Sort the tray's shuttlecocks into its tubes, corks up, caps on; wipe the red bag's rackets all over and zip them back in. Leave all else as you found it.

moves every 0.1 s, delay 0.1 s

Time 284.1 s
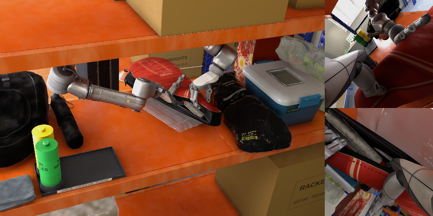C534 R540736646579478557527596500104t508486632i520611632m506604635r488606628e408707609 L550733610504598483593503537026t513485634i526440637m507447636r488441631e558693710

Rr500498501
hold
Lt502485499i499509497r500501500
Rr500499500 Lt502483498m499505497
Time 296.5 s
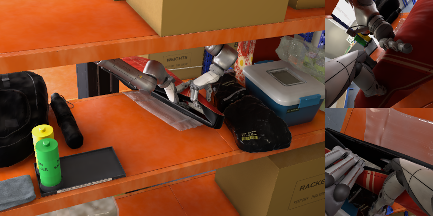C534 R545735632589516542490598483104t508485631i515610635m503614636r488616631e426664610 L550733610503598483593503537025t512486635i524442636m507447636r489442631e558693710

Lt502488499m500504498
Lt502485499i499505499
Lt502482498i499507497m500505497
Lt502483498
Lt502484499i499506498
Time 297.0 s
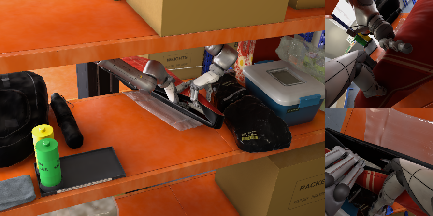C534 R545735632589516542490598483104t508485631i515610635m503614636r488616631e426663610 L550733610503598483593503537026t512487634i525442636m507447636r489442631e558693710

Lt502483498i499506498
Lt502479497i498508497m499506497
Lt502479498
Lt502480497
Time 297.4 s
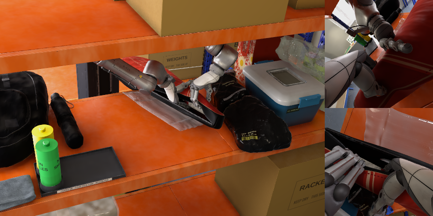C534 R545735632589516542490598483104t508485631i514610635m503614636r488616631e426663610 L550733610503598483593503537025t513486634i525443635m507447636r489442631e558693710

Lt502481498i499507498
Lt502482498
Lt502483498i499507498
Lt502484499i499506498m499505498
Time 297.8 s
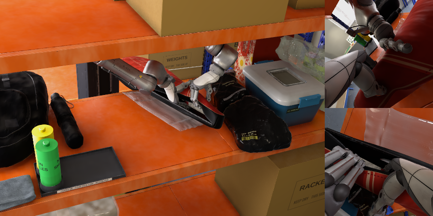C534 R545735632589516542490598483104t508485631i514610635m503614636r488616631e426663610 L550733610503598483593503537025t513486634i525443636m507447636r489442631e558693710

Lt502486499i499505498
Lt502486499m500504498
Lt502487499i499504499
Lt502488499
R500499501500501500500
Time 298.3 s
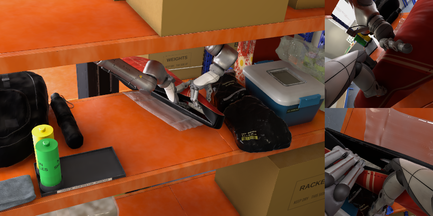C534 R545735632589516542490598483104t508485631i514610635m503614636r488616631e426664610 L550733610503598483593503537027t512487635i525441636m507446637r489442631e558693710

R503501502500505500500 L499501504m499504498
R507503503499509500500 L499504504
R509504505499512500500 L500505503t502485499
R509505505500511501500 L499506503t502483499i499507498m500505498
